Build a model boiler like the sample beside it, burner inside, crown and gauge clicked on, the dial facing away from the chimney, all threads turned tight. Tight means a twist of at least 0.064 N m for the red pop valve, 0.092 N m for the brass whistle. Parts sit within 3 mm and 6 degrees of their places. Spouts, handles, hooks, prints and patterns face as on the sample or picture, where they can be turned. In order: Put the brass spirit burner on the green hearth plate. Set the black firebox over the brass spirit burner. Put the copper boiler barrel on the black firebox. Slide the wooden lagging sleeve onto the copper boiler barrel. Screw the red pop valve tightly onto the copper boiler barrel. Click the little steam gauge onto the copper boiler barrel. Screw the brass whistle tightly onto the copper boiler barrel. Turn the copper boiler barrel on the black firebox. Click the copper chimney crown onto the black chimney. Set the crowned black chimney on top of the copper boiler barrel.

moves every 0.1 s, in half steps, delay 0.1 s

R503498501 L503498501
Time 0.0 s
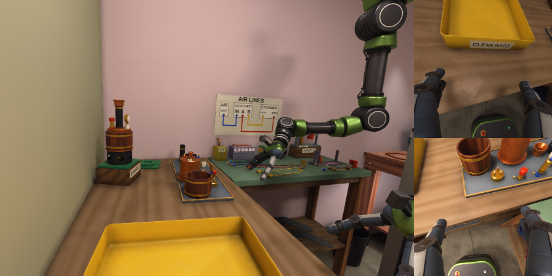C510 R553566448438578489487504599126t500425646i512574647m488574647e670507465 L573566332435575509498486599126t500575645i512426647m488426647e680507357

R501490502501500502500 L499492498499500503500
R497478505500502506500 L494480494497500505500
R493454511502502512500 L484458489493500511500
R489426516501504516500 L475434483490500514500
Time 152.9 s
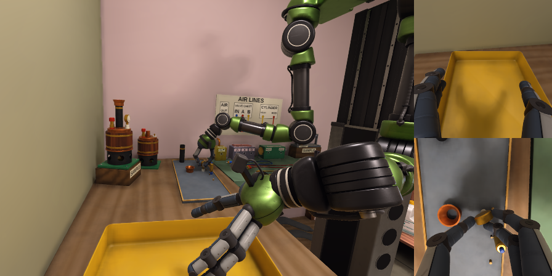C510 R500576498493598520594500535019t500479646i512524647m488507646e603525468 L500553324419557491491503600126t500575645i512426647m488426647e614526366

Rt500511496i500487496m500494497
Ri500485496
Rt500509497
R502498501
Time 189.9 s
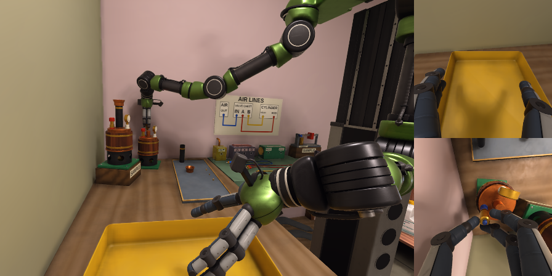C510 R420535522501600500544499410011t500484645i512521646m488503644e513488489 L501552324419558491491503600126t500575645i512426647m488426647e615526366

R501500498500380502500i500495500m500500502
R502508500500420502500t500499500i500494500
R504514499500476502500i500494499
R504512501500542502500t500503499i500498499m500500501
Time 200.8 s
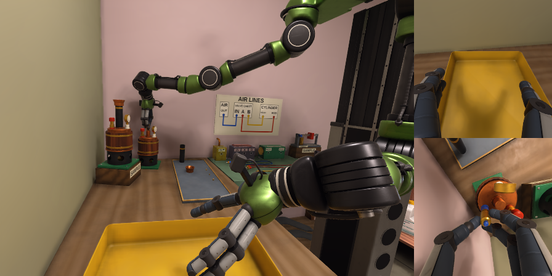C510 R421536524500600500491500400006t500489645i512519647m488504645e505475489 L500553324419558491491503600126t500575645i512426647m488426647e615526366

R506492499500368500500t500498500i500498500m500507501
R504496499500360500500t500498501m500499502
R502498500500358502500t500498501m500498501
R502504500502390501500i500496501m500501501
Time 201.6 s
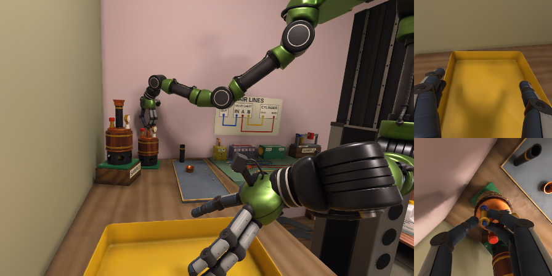C510 R421536523501600501587500450012t500484645i512515647m488510647e519494491 L501552324419557491491503600126t500575645i512426647m488426647e615526366

R503496503500634502500t500508497i500495498m500492498
R503494503502638501500t500512495i500493497m500489496
R502496501502636501500
R504492501504610501500t500504499i500497499m500495499
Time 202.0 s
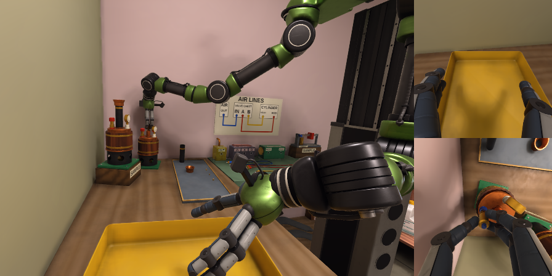C510 R422537523501600499534499406007t500486644i512512646m488509647e512487489 L500553324419558491491503600126t500575645i512426647m488426647e615526366

R504484499504568501500t500499501i500500501m500501501
R504482499502506500500t500497500i500502500m500503500
R502482500500444500500t500496500i500503500m500504499
R502488500500396498500t500495500i500504499m500505499
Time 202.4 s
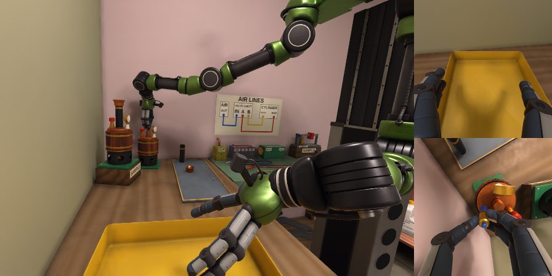C510 R421536523500600501489501401010t500485645i512514647m488510647e505475489 L500553324419558491491503600126t500575645i512426647m488426647e615526366

R502494501500370500500
R502496500500362500500t500503500i500501500m500496500
R502498500500358502500t500504500i500501500m500496500
R501502498500378502500
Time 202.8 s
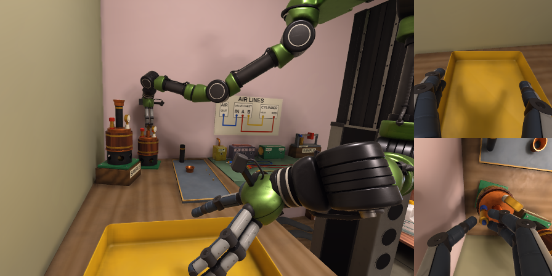C510 R421535523501600499561499421015t500482645i512517646m488512647e516492490 L501552324419557491491503600126t500575645i512426647m488426647e615526366

R502510500501422504500t500504500m500495500
R504512499500486502500m500501500
R504510501500554500500t500504500i500501500m500501500
R504504501500604500500t500501500i500500501m500499499
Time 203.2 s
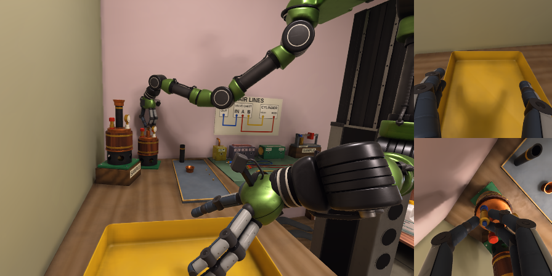C510 R421536523500600500586500449010t500486645i512517646m488510647e518494491 L501552324419557491491503600126t500575645i512426647m488426647e615526366

R502500501500630500500t500504498i500496499m500494498
R505496503502638501500t500507497i500494498m500491497
R507496503502636501500t500508496i500493497m500492497
R506492501504620501500i500495498m500494498
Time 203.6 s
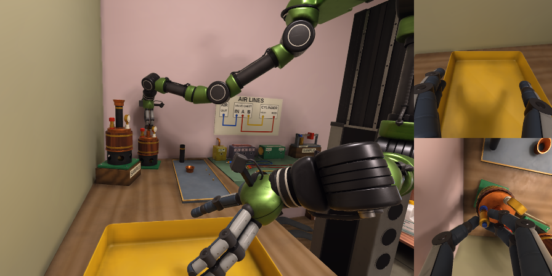C510 R421537523501600499540499408007t500487645i512516646m488507646e513488489 L500553324419558491491503600126t500575645i512426647m488426647e615526366

R506486499504580499500t500503499i500498500m500501500
R503482497502526500500t500496501i500501501m500509502
R501482498500460500500t500492502i500503501m500513502
R503486497500410500500t500492501m500513501
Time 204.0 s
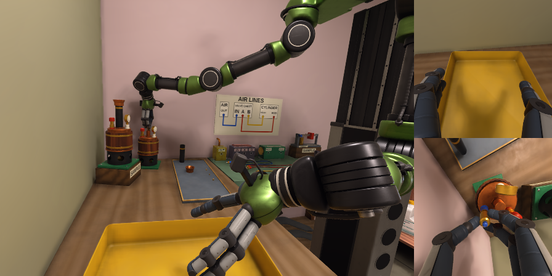C510 R422536524501600500488500401007t500488644i512517646m488507645e505475489 L500553324419558491491503600126t500575645i512426647m488426647e615526366

R504492499500378500500i500502500m500508500
R502496501500364500500t500505500i500495500m500495500
R500498500500358502500t500505500m500495500
R500500500500368502500
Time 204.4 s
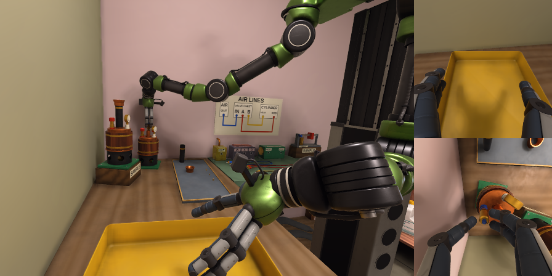C510 R422535523501600499547499412020t500481645i512518647m488518646e513488489 L501552324419557491491503600126t500575645i512426647m488426647e615526366

R502506500501408504500t500505500i500499500m500495500
R502512500t500505500i500500499m500495500
R503512497500484502500t500505500m500501500
Rt500501499i500497499m500499499
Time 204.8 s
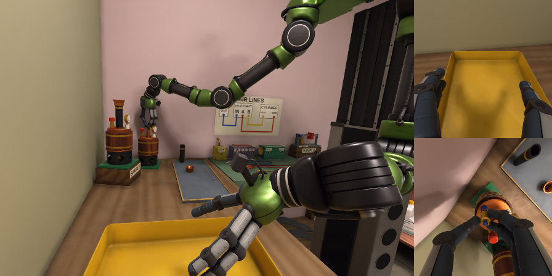C510 R421535523500600500588500453009t500487646i512516647m488512647e519494492 L501552324419557491491503600126t500575645i512426647m488426647e615526366

R504504499t500505497i500493498m500496498
Rt500509495i500489497m500492497
Rt500511495i500489497m500491497
hold
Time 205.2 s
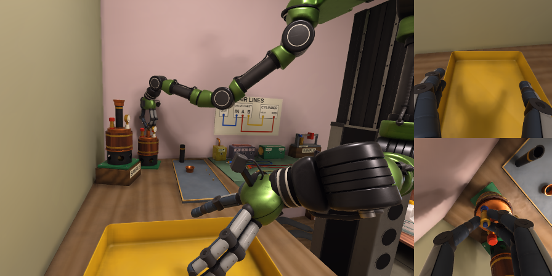C510 R421536523500600500589500455006t500489645i512514646m488510646e519495492 L500553324419557491491503600126t500575645i512426647m488426647e615526366

R502500501500530500500
R502500501500574500500m500494498
R503500503500614500500
R503498503500634500500
R503498503502636500500
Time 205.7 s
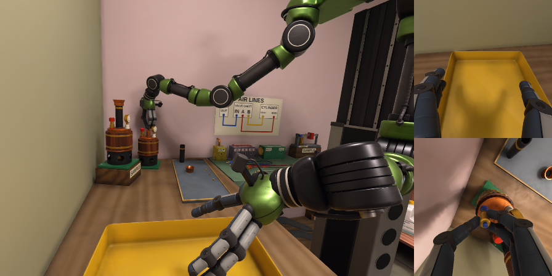C510 R421536523501600499570499428006t500489645i512514646m488509646e517492490 L501552324419557491491503600126t500575645i512426647m488426647e615526366

R505498503504632499500
R506496501504614499500t500507497i500493498m500496498
R508490498504576501500t500501500i500498500m500499500
R507486496502526501500t500499500i500501500m500501500
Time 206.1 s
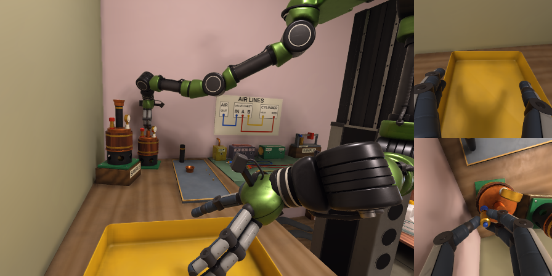C510 R422536524501600499502499400006t500489645i512514647m488509646e507478489 L500553324419557491491503600126t500575645i512426647m488426647e615526366

R505486497500460500500t500498500i500502500m500503500
R506486499500410500500t500497500i500504500m500504500
R506490499500376500500t500496499i500505499m500507500
R504494499500364502500t500499500i500494500m500497501
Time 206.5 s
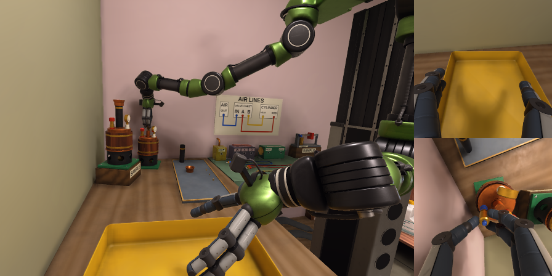C510 R422535523501600499509499400011t500485645i512516647m488511646e508482489 L500553324419558491491503600126t500575645i512426647m488426647e615526366

R502496500500360502500i500494500m500496501
R500500498500368502500t500499501i500495500m500496500
R500506500502408501500i500494500m500494500
R502512500500462502500i500494500m500499500
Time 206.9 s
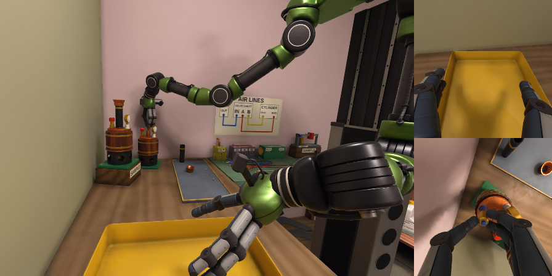C510 R422535523501600499578499437011t500484645i512513647m488511647e518493491 L501552324419557491491503600126t500575645i512426647m488426647e615526366

R504512501500534502500t500503499i500497499m500498499
R504506501500590500500t500507497i500495497m500496497
R502502501500626500500t500512495i500493496m500492496
R503498503502638500500t500512495m500491496
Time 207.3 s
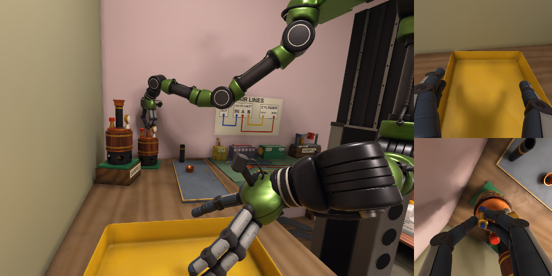C510 R422536523501600499570499428008t500484645i512510646m488509646e516492490 L501552324419557491491503600126t500575645i512426647m488426647e615526366

R505498503502642501500t500511496m500492497
R507494503504632501500t500507498i500496499m500494498
R506490501504592499500t500502500i500499500m500498500
R504484501502538500500t500499500i500501500m500501500
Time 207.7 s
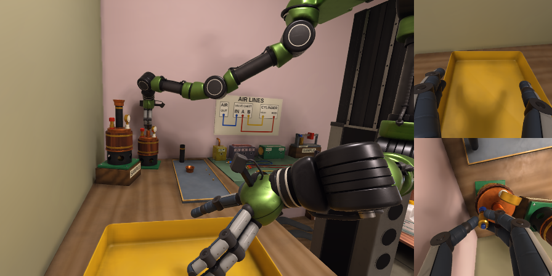C510 R422537523500600499506499400007t500485644i512510646m488509646e508481489 L500553324419558491491503600126t500575645i512426647m488426647e615526366

R502484501500468500500t500497500i500502500m500502500
R502486501500414500500t500496499i500503499m500503499
R502490501500380500500t500496500i500502499
R502494500500364502500t500503501i500499500m500501500
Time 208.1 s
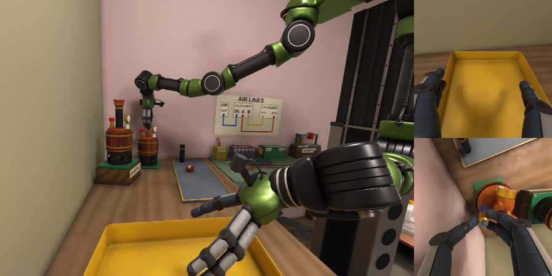C510 R422535523501600499508499400012t500483645i512513647m488511646e508481489 L500553324419558491491503600126t500575645i512426647m488426647e615526366

R500498498500360502500t500503501i500501501m500501501
R499500496501366504500i500502501m500501501
R501506498501404504500t500505500i500502500
R503512497501456504500t500503499i500497499m500497499
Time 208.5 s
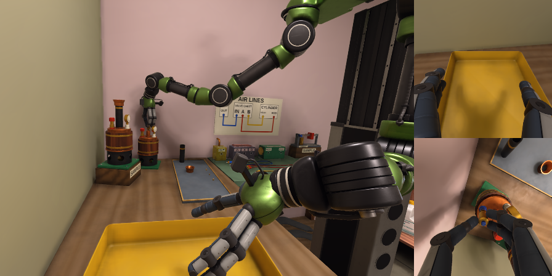C510 R422535523501600499576499435013t500484646i512514647m488513647e517493491 L501552324419557491491503600126t500575645i512426647m488426647e615526366

R504510499500526502500t500507497i500493498m500494498
R504506499500586500500t500510496i500490497m500491497
R504500501500622500500t500510495m500492497
R504498501502638500500t500510496i500492497
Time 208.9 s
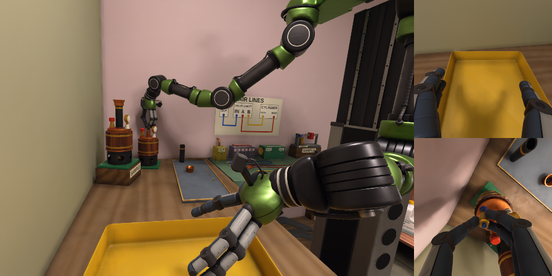C510 R422536523500600499577499436007t500487645i512512646m488511646e518494491 L500552324419557491491503600126t500575645i512426647m488426647e615526366

R504498501502642500500
R506496501502636500500t500507497i500494498m500495498
R506492501504598499500t500502499i500498499m500498499
R504486499504546499500t500499500i500501500m500501500
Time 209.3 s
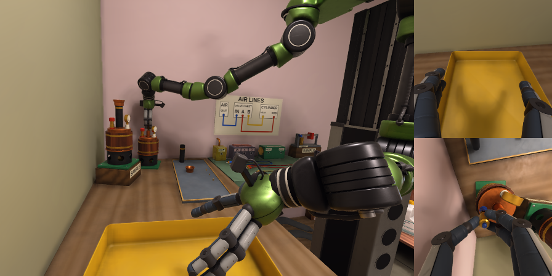C510 R422536523500600498509498400006t500487644i512511646m488510646e509482489 L500553324419557491491503600126t500575645i512426647m488426647e615526366

R502484500502476500500t500498500i500502500m500502500
R502486500500420500500t500497500i500503500m500503500
R502490501500382500500t500497500i500503500m500503500
R502494501500366502500t500498501i500497501m500498501
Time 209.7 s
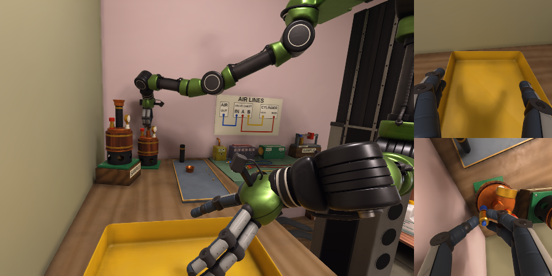C510 R422535523501600499506499400012t500484645i512514646m488512646e508481489 L500553324419558491491503600126t500575645i512426647m488426647e615526366

R502496500500360502500t500498501
R501498498500362502500t500498501i500495500m500496500
R501506498502398501500i500494500m500501500
R501512498i500496499m500502500
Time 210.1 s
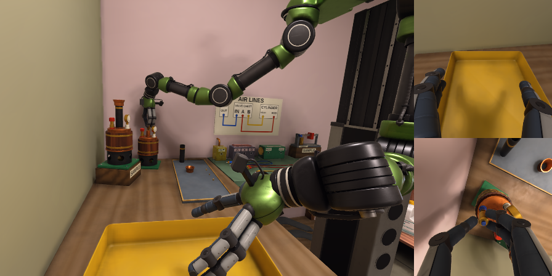C510 R422535523501600499575499434013t500482645i512512647m488511647e517493491 L501552324419557491491503600126t500575645i512426647m488426647e615526366

R504512499500480502500t500504499i500495498m500497499
Rt500509497i500493497m500492498
Rt500512495i500492496m500489496
Rt500507498i500495498m500494498
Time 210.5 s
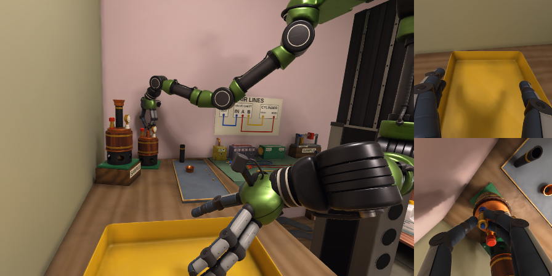C510 R422536523500600500589500454008t500484645i512509646m488510646e520495492 L500552324419557491491503600126t500575645i512426647m488426647e615526366

Ri500494498m500494498
hold
R502500500500520500500t500508497i500493497m500493497
R502498500500564500500t500506498i500495498m500494498
R502498500500606500500t500507498i500494498
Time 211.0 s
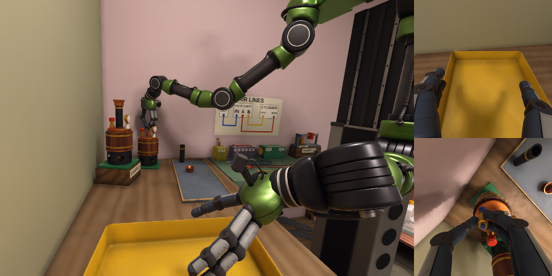C510 R422537523500600500586500449007t500484645i512508646m488509646e520495492 L501552324419557491491503600126t500575645i512426647m488426647e615526366

R502496500500630500500t500508497m500493497
R502496500500638500500t500507498i500495498m500494498
R504498501502642500500t500508496i500494497m500493497
R504494501504622501500t500505499i500497499m500496499
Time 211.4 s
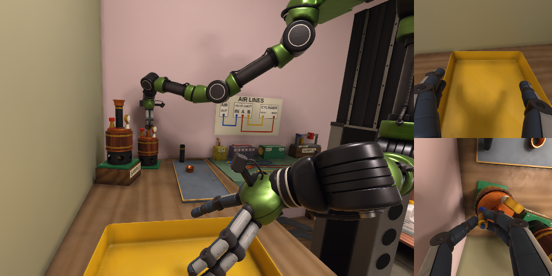C510 R422537523501600498530498405007t500484645i512508646m488509646e513488489 L500553324419558491491503600126t500575645i512426647m488426647e615526366

R502488501504578501500t500501500i500499500m500499500
R500484502502514501500t500498500i500501500m500501500
R500486502500446502500t500497500i500502500m500502500
R500488502500396502500t500496500i500503499m500503499
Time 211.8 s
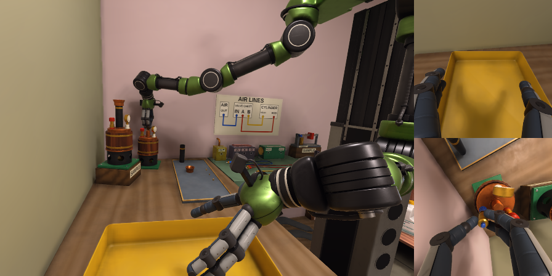C510 R422535523500600499498499400011t500483645i512511647m488510647e507479489 L500553324419558491491503600126t500575645i512426647m488426647e615526366

R500492502500370502500t500496500i500502499m500504500
R500494502500362502500t500504501i500499500m500495500
R500496498500358502500t500504500i500500501m500496500
R500502498502378501500i500500501m500495500
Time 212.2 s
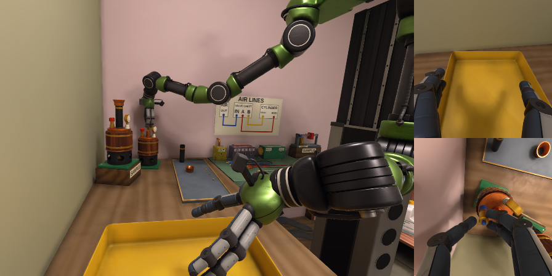C510 R421535523501600499561499421014t500482645i512514647m488511647e514490490 L501552324419557491491503600126t500575645i512426647m488426647e615526366

R501510498503422503500t500505500i500500499m500499500
R504512499500484502500t500505500
R504510501500554500500i500499499m500501500
R502506501500604500500t500501499i500497499m500498499
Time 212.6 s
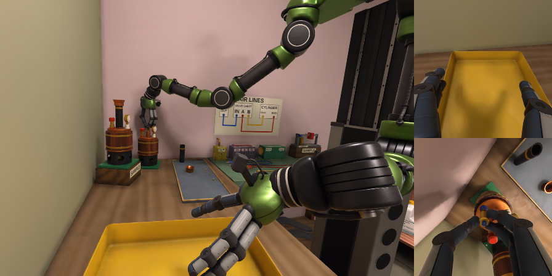C510 R421536523500600500583500444008t500486646i512514647m488509647e518494491 L501552324419557491491503600126t500575645i512426647m488426647e615526366

R505502503500632500500t500505497i500494498m500494497
R504500501500640500500t500510495i500491497m500490496
R507498503502644500500t500512495i500491497
R506494501504622499500t500506498i500496499m500495499
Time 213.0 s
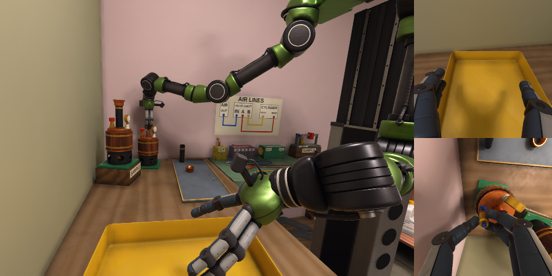C510 R421537523500600498530498405006t500487645i512513646m488507646e513488489 L500553324419558491491503600126t500575645i512426647m488426647e615526366

R506488501504578499500t500500501i500501500m500501500
R504484499502516500500t500498500i500502500m500503500
R504484499500448500500t500497500i500503500m500504500
R502486500500398500500t500496500i500504500m500505500
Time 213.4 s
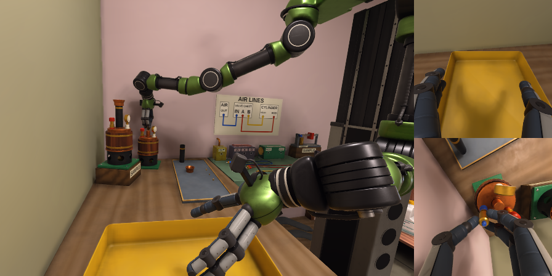C510 R421536523500600500492500400009t500485645i512515647m488509646e505476489 L500553324419558491491503600126t500575645i512426647m488426647e615526366

R504492499500370502500t500496500i500504500m500505500
R502496500500360502500t500504500i500495500m500496500
R500498498500358502500t500505500i500495500m500496500
R500502498503378503500m500496501
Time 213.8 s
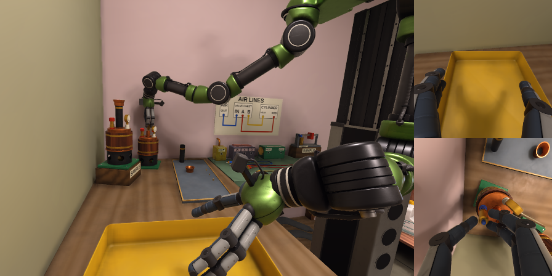C510 R421535523501600499569498427010t500485645i512514647m488510646e516492490 L501552324419557491491503600126t500575645i512426647m488426647e615526366

R502508500503422503500t500499500i500495500m500496500
R504512499501484504500i500499500m500495500
R504510501500552500500t500503499i500497499m500499499
R502506501500604500500t500508497i500494497m500497498
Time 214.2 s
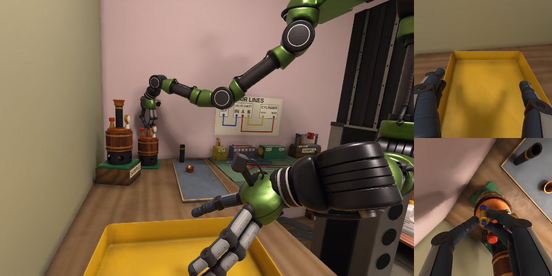C510 R421536523500600500586500449009t500484646i512514647m488507647e519495492 L501552324419557491491503600126t500575645i512426647m488426647e615526366

R501500504500632500500t500512496i500492497m500495497
R503498503502640500500t500510497i500494498
R507498503502644500500t500510497i500493498
R508494500504622499500t500505498i500496498m500497499
